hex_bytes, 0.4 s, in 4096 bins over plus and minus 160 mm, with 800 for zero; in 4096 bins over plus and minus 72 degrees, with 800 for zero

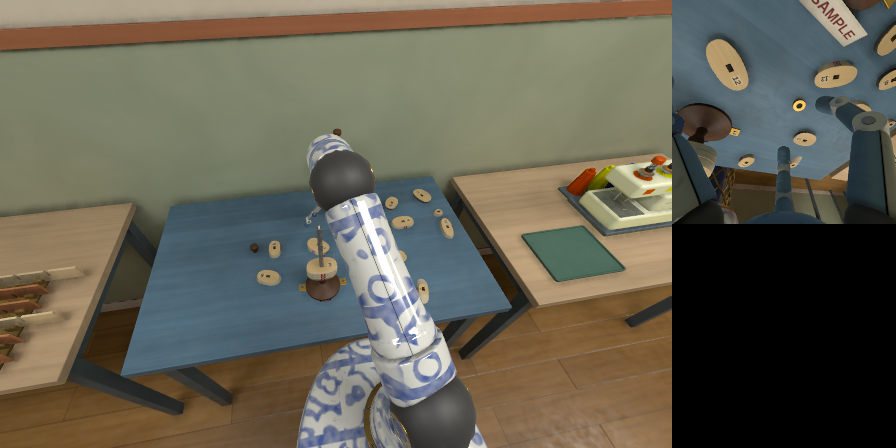R 18 675 612, 19 98 3, 96 -20 21, 123, tips 0 -111 127, 42 24 147, -42 24 147. Base. Camera 803, 0 76 66, 100 0 0

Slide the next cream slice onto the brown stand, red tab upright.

8F4C4999087F8087F422D800800800800800800800800800800800800
